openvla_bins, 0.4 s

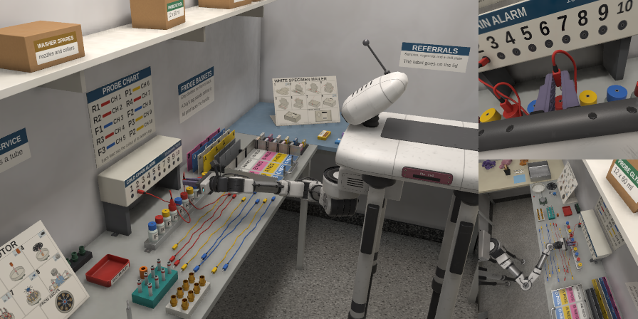R -218 93 1982, -91 -4 40, 39 -39 84, 11. Base. Camera 1934, 0 -90 -43

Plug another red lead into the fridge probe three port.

127 135 131 128 128 128 0 128 128 128
